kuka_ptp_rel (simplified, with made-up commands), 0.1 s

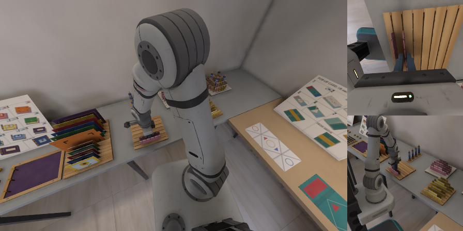R joints -36 19 135 0 26 117, 353 216 854, 0 0 -100, 99 16 0, 10. Torso joints 458. Camera -3 136 1482, 60 -12 -79, -19 -98 0

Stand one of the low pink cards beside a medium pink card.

GRIP(2.2)
